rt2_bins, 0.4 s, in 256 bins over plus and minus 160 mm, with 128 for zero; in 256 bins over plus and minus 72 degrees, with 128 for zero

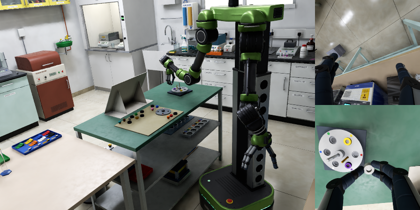R 145 -736 120, 1 0 -100, 88 48 1, 13, tips 0 -14 144, 12 16 146, -12 16 146. L 372 634 127, 25 28 -93, -95 23 -19, 126, tips 0 75 145, 12 -74 147, -12 -74 147. Base. Camera 1110 1389 848, -33 -87 -37, -92 39 -9

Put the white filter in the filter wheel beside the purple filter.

0 72 88 115 127 128 117 255 128 128 128 128 128 128 128 128 128 128 128 128 128 128 128 0 128 128 128 128 128 128 128 128 128 128 128 128
